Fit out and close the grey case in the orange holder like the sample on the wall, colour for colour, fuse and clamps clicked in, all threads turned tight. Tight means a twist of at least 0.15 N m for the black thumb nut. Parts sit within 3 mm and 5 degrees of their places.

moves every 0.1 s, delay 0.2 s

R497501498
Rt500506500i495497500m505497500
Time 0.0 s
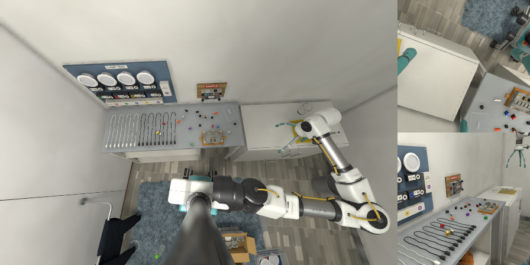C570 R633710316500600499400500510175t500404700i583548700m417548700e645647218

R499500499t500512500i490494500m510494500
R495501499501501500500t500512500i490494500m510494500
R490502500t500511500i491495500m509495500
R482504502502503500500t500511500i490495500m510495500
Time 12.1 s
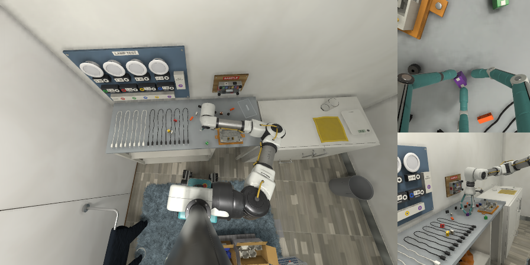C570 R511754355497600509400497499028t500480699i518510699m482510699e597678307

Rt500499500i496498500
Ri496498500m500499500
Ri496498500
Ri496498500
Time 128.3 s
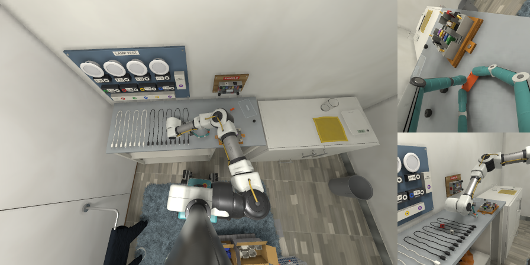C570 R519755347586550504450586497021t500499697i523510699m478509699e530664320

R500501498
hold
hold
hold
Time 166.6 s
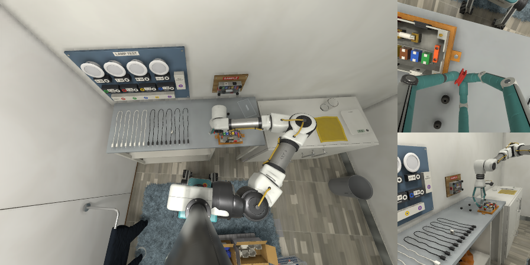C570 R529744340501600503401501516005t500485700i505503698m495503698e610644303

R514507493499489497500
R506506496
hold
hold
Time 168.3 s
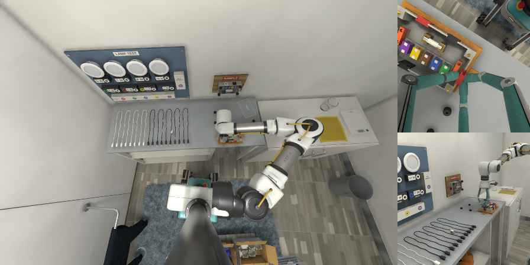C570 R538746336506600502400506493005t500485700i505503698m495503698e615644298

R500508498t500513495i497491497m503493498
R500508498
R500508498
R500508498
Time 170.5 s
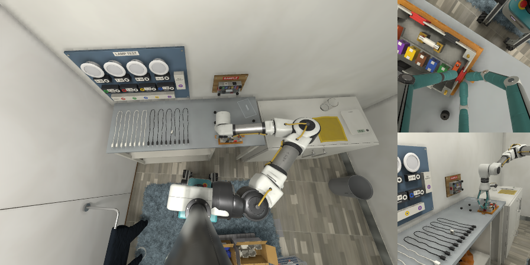C570 R537749336506600503401507492014t500480699i509505698m491505699e614646299

R437491505499505501500
R425496506499505502500i501501500m499501500
R418499506500506502500e430509540
R415500506500506502500e426509536
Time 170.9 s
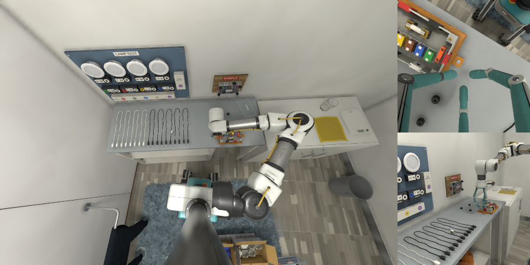C570 R524744338506600502400506496025t500480699i516509699m484509699e604643307

R414500506500506502500e423510531
R414500506500506502500e423512525
R414500506500506503500e421517520
R415501506500506503500e423518514
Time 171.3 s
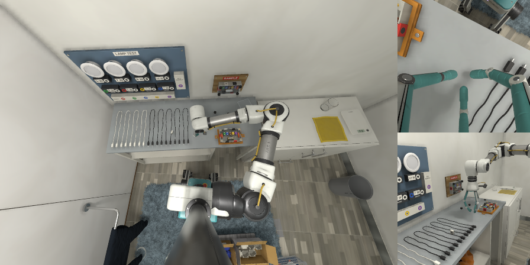C570 R497743340504600501400504502026t500481699i516510699m484510699e581643318

R417501506499506503500e422519509
R424500505500506503500e427517504
R434500504500505502500
R450502503500504502500
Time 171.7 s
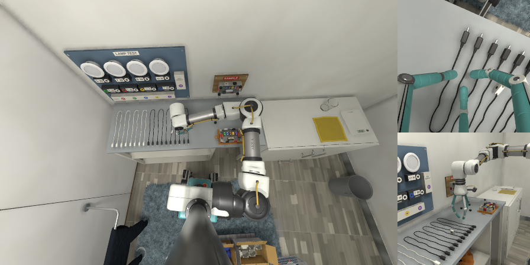C570 R469743342502600500400502509026t500481699i516510699m484510699e556646323

R466504501
R481506500500502501500
R491505499501501501500
hold
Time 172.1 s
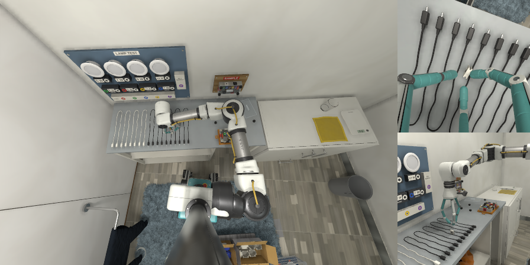C570 R451743344501600499401501514026t500481699i516510699m484510699e540649323

hold
R501501499
hold
hold
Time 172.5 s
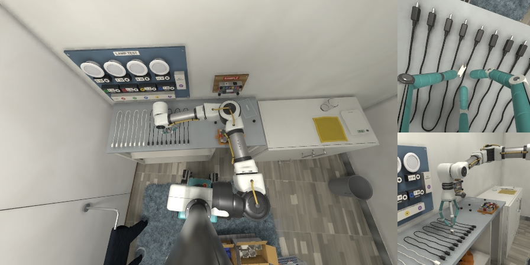C570 R448744344500600500401500515026t500481699i516510699m484510699e537650322

hold
R501505498
R501511498500499500500
R501518498
R501522498
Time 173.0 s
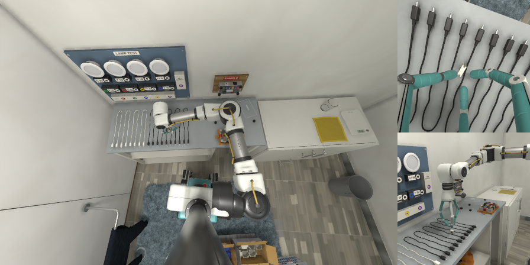C570 R448745344500600500401500515026t500481699i516510699m484510699e537650322

R501523498
R501521498t500502500i498499500m502499500
R501517498t500504500i496498500m504498500e492515498
R501511499t500504500
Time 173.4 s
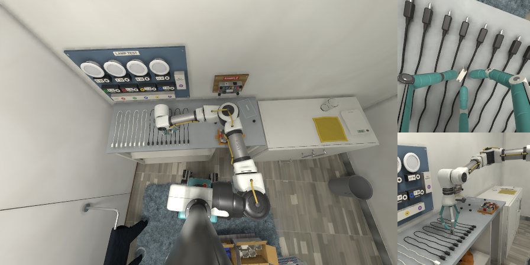C570 R448752344500600499401500514026t500481699i516510699m484510699e537655322

Rt500504500i496498500m504498500
Rt500504500i496498500m504497500
R501501498t500504500i496498500m504497500
R501501498t500499500i496497500m504497500
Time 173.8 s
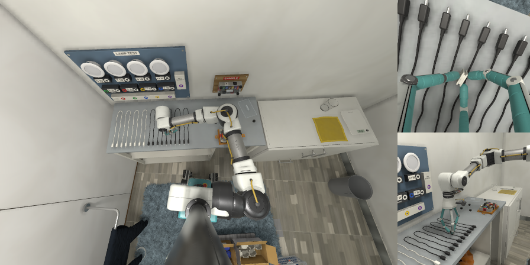C570 R448756344500600500401500514016t500486699i512507699m488507699e536657322

Ri496497500m499500500
Ri496497500
Ri496497500
Rt500502499i499498499m502499499
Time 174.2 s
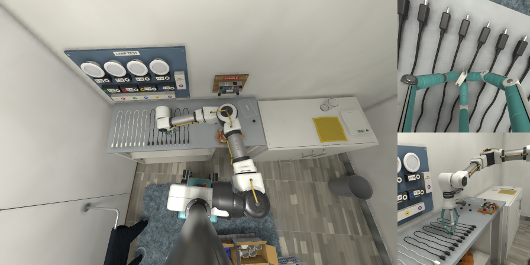C570 R448756344500600500401500514012t500484700i508505700m490506700e536657322

Rt500506498i494496497m508495497
Rt500510497i490493495m513492495
R501499498t500510497i489492495
R501497498t500510497i491492496m507495497
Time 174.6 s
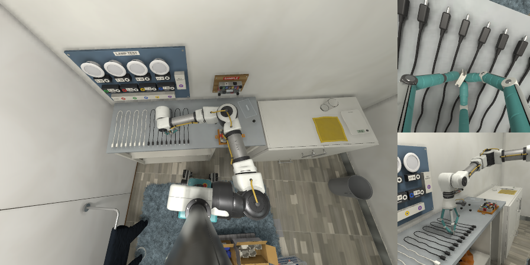C570 R448756344500600500401500514008t500485699i505505699m493505698e536657322

R502492499i492492496
R504485499i493492496
R512477498t500509497m506494498
R524471497500499500500
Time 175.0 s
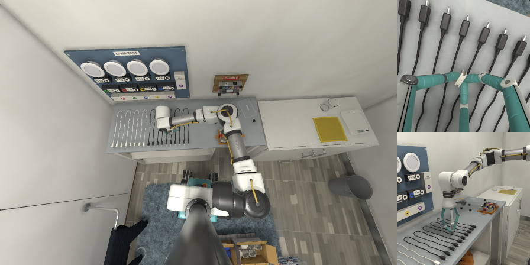C570 R449755344500600500401500514005t500486699i504504699m494504698e536656322

R542472496500498500500e539485503
R561477495500497500500i494491496e555487502
R576485495500497500500e567491499
R586492494499497500500e575496494
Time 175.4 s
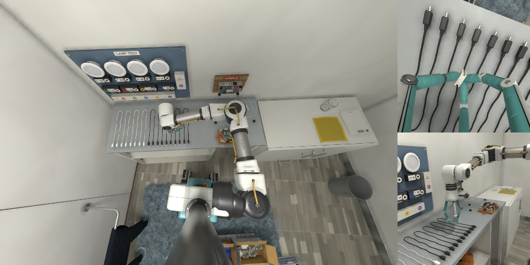C570 R458746344500600500401500513005t500486699i504504699m494504698e544651323

R590497494499497499500e578497488
R592499493500497499500i494490496m505494497e578499482
R592500493500497499500e577499476
R592501493500497499500e574501471
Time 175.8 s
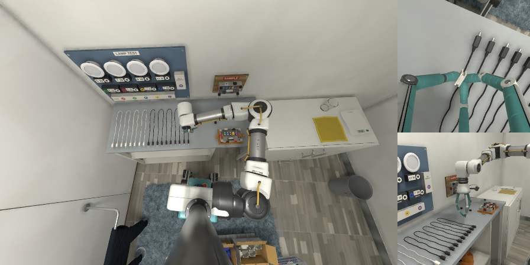C570 R485743343499600499400499510005t500485699i504503698m494504698e569646321

R592501493500497499500i491494496m508495496e573503465
R592501493499496499500e568503461
R593501493499496499500e566503455
R593501493500496499500e561503451
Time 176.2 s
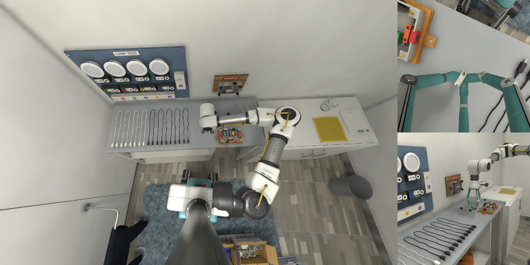C570 R514743341499600500400499506005t500485699i504503698m495503698e596644311

R593501493500497499500e555505449
R592501493500497499500e548505448
R589501494500497499500e540505451
R583501494500497499500e531505456
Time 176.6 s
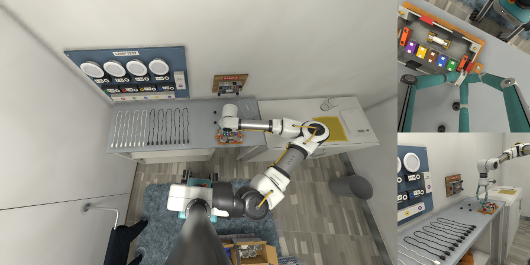C570 R544743340499600500400499502005t500485699i504504698m495504698e620644294

R570503494e521506467
R553503496500498499500
R534506496
R518507497
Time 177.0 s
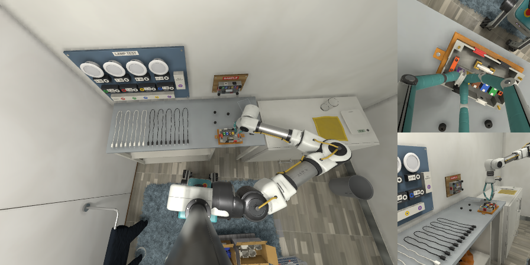C570 R570743339499600500400499499005t500485699i504504698m495504698e634646273

R507506498
hold
R500501499500500499500
hold
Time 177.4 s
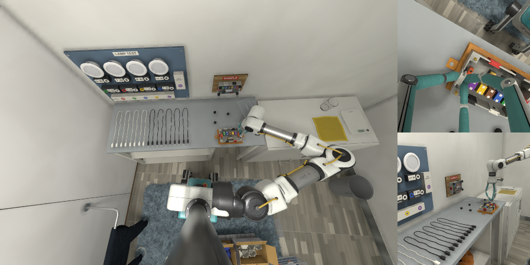C570 R577745339500600499400500498005t500485699i504504698m495504698e637647268

Ri491492495
hold
R499501498
R499501498500498499500
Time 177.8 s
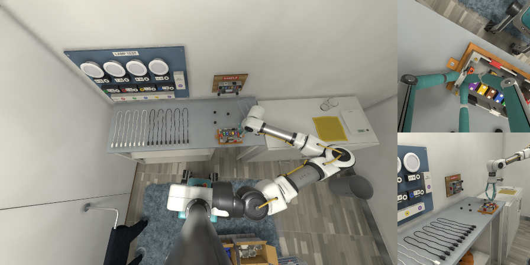C570 R577745339500600499400500498005t500485699i504504698m495504698e637647268

R499502498500497499500
R499502498501496498500
R498504497501496498500
R498505497
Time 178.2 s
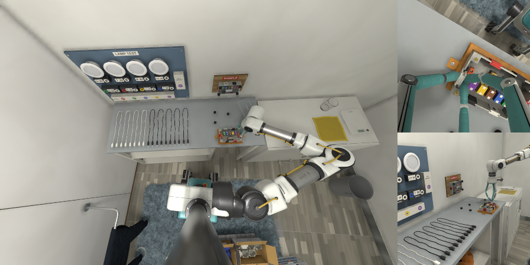C570 R577745339501600500400501496005t500485699i504503698m495504698e637647268

R499506498
R499507498500499500500
R499508498
R499508498i492492496
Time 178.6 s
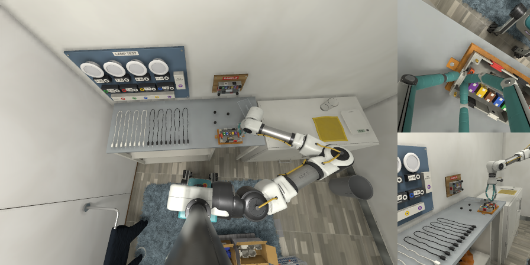C570 R577747338502600500400502493005t500485699i504503698m495504698e637648269

R499508499
R500508499
R500508499
R500507498
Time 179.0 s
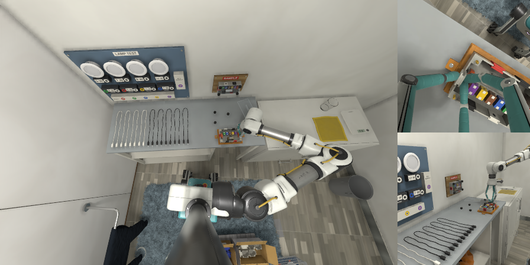C570 R577749338502600500400502492005t500485699i504503698m495504698e637649269

R500506498
hold
hold
hold
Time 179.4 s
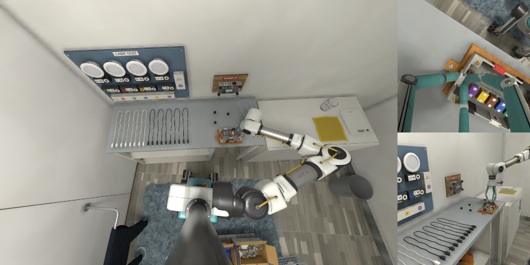C570 R577751338502600500400502492005t500485699i504503698m495504698e636650269

R499501498
hold
Ri492491496
hold
Rt500507498i494493497m506496498
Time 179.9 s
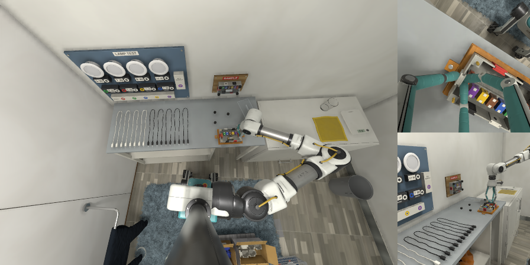C570 R577752338502600500400502492005t500485699i504503698m495504698e636650269

R500501499t500502499i498498499m502499499
R500502499t500499500i500501500m499500500
Rt500499500i501501500m499501500
Rt500498500i502501500m498501500
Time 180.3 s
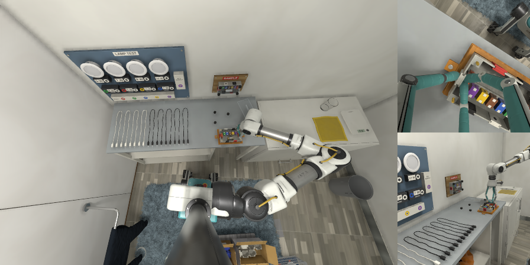C570 R577752338502600500400502492006t500485699i504503699m495504698e636650270

R500500498t500498500i503501500m498501500
R500496499t500497500i503502500m497501500
R501489500t500499500i504501500
R502482505500499500500i503501500m498501500
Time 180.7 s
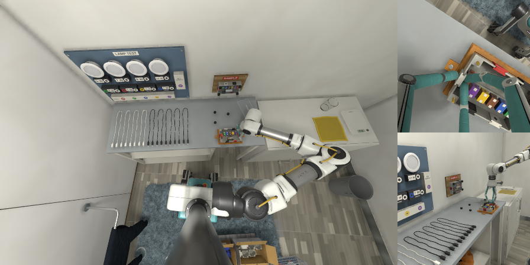C570 R577752339502600500400502492010t500482699i505505698m493505698e636650270

R505477516500498500500t500502500i501500500
R510476530500496500500i503502500m496502500e485486527
R516481547499494500500t500501500i505503501m495502501
R521487562499492500500i506503501
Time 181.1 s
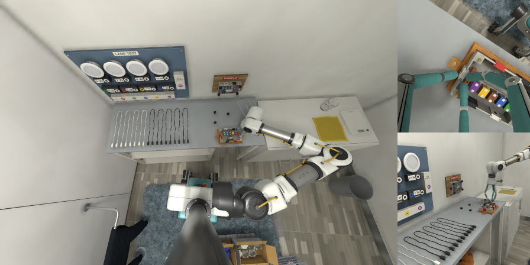C570 R578747341502600501400502491015t500482699i509506698m490506698e636648269

R525494573500491501500t500499500m497501501
R527498578500490501500e458504561
R528499580501490501500m499501500e451508565
R527500578501490500500e443511568
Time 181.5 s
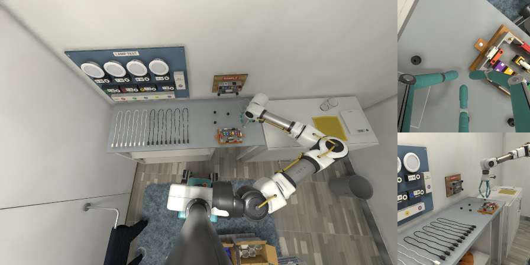C570 R584742359501600499401501483022t500482699i515509699m485508699e631646279

R524502571501490500500
R519505559501491500500
R510510541500493500500
R503514524500494499500
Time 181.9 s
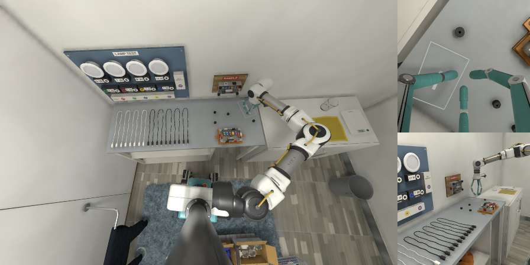C570 R593742385500600499404499472023t500482699i515509699m484509699e619646294

R499513510
R499509502501498499500
hold
hold
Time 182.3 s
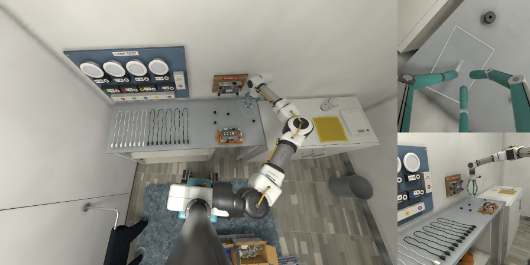C570 R597745397499600498406499466023t500482699i515509699m484509699e610650302

hold
hold
hold
hold
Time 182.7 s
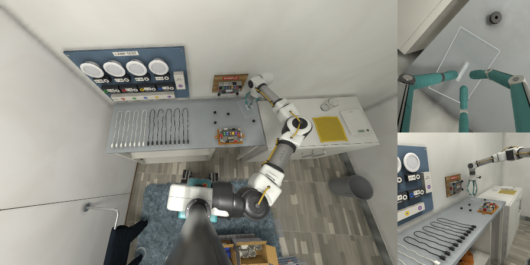C570 R598746398500600499406500467023t500482699i515509699m484509699e609651303

hold
R488502494
R486501494
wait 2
R488501494
hold
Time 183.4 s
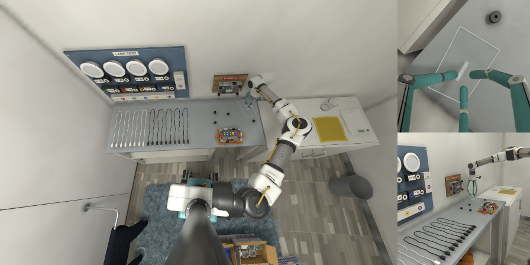C570 R598746398500600499406500467023t500482699i515509699m484509699e609651303

hold
R489506494
R489512494
R489519494
R488524494
R488525493
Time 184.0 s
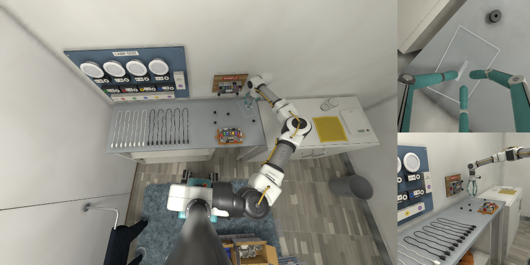C570 R597747398500600499406500467023t500482699i515509699m484509699e609652303

R488522493t500502500i498499500m502499500
R488517493t500504500i497497500m504498500e468520522
R488512494i497497500e468517521
Rt500504500i496498500m504498500
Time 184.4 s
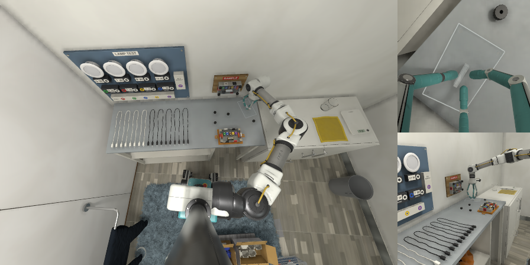C570 R597755398500600499406500467023t500482699i515509699m485509699e608656304

Rt500504500i496498500m503498500
Rt500504500i496498500m503498500
R487502493499496501500t500499500i496498500m504498500
Ri501500500m504497500
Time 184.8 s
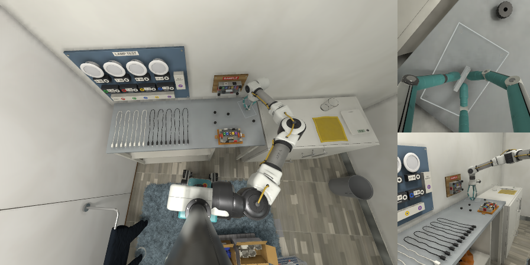C570 R597758398500600500405500468013t500487699i511506699m489507699e607656304

Rm504497500
Rm504497500
Rm504497500
Ri499500500m501499500
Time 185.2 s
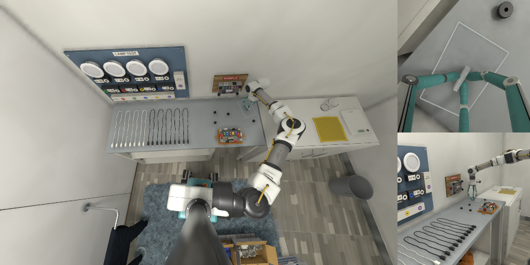C570 R598758398499600499406499467010t500486699i510506699m493505700e607657304

Rt500505498i493496497m507496496
Rt500511496i486492494m513492493
Rt500514495i484490493m517489492
Ri486492494m515490493
Rm514490493
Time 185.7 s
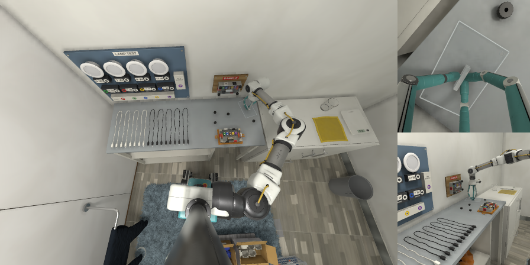C570 R598758398499600499406499467005t500487699i507504698m497504698e607657304

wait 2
R485500493
R485498493
R486491492
R486484491499495500500
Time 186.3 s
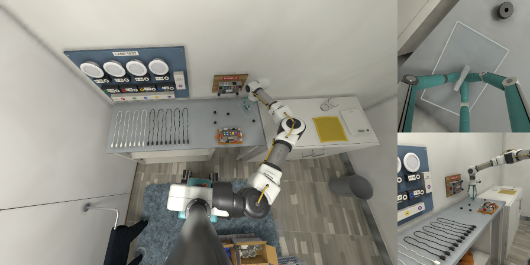C570 R598758398499600499406499467003t500487698i506504698m497503698e607657304

R486475485499492500500
R483469478500488500500
R476468464500480500500e507485493
R466472451500472500500
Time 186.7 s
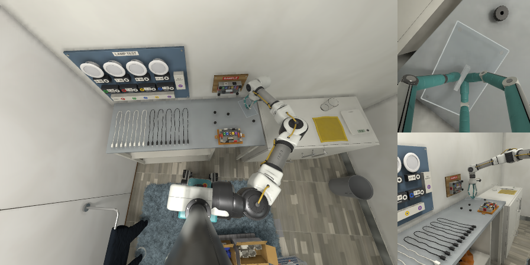C570 R597753397500600499406499466003t500487698i506504698m497503698e609654303

R458480438500465500500
R455488431500461500500e516493483
R456494427500460500500
R454497426499458500500
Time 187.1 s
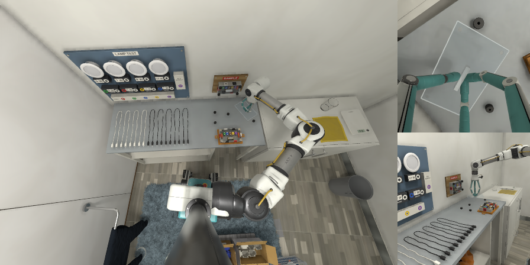C570 R588744384500600500419500441003t500487698i506504698m497503698e619647294

R453500425499458501500
R454500427499459501500e504503495
R458501432499462500500e501502499
R463501439499466500500e498502503
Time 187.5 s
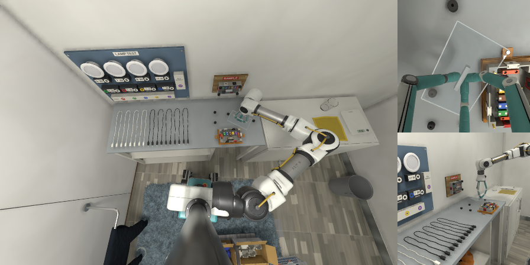C570 R573742361500600500454500411003t500487698i506504698m497503698e628646284

R471503452499474500500e495502507
R479505466499481500500
R487506480
R493507489499495501500
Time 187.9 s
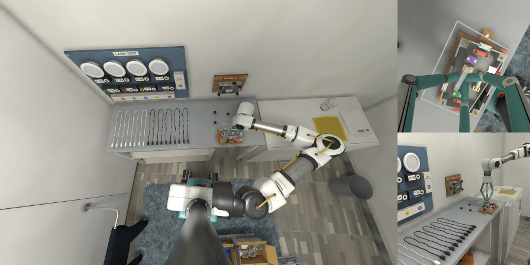C570 R561743341500600500493500400003t500487698i506504698m497503698e631646280

hold
hold
hold
hold
